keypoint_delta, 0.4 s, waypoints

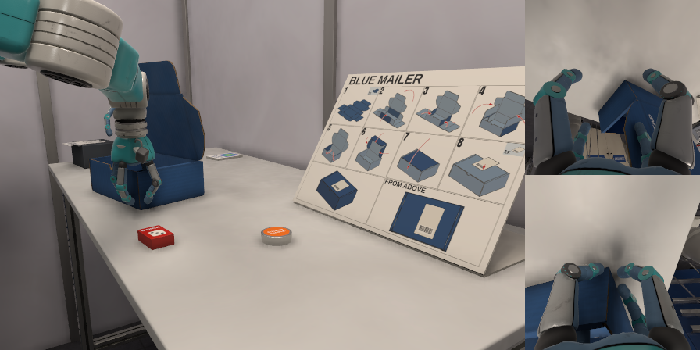R -260 216 813, -3 100 7, -96 -5 29, 31, tips 0 -25 123, 18 0 121, 0 19 121, -23 0 122. L -366 115 1156, 19 94 -28, 84 0 55, 107, tips 0 60 123, 60 0 123, 0 -60 123, -60 0 123. Base. Camera 244, 0 21 98, 100 2 0

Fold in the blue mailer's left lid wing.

R500472500517501494482499505t500495500i512500502m500511502r492500501 L500500500504500503496500498t500500501i500500500m500500500r500500500 B500500500
